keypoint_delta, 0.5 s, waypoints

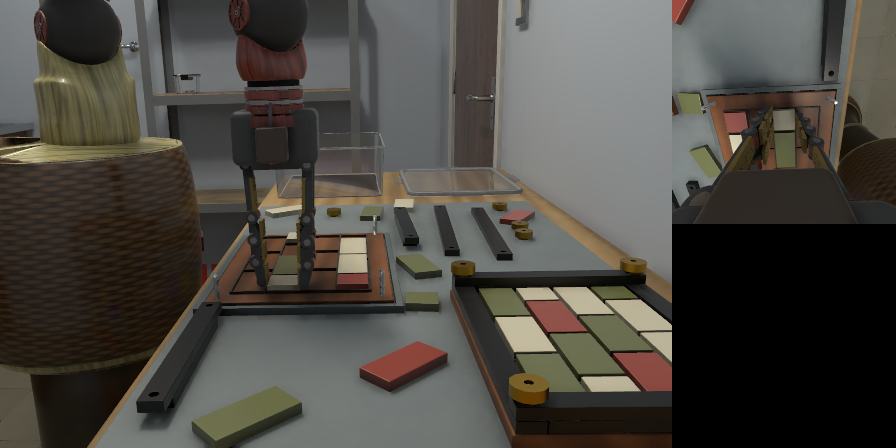R -67 217 678, 0 100 0, -100 0 3, 35. Camera 268, -1 24 97, 100 3 0

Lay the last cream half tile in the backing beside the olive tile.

R500501500516499500486499501
